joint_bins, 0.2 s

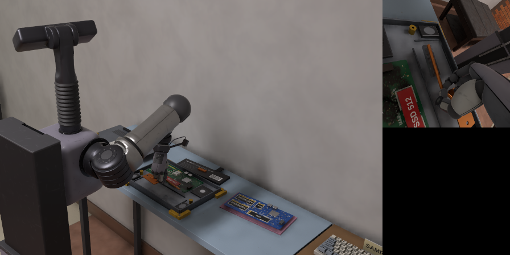R joints 115 5 41 89 137 71 33, 432 -25 43, 24 1 -97, -91 -36 -23, 0, tips 15 32 89, 16 44 91, 6 38 52, -8 36 47. Torso joints 742. Base. Camera -699 -1060 991, 70 57 -43, 64 -77 3

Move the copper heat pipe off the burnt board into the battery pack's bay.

126 126 128 129 127 124 131 0 128 128 128 128 128 128 128 128 128 128 128 128 128 128 128 128
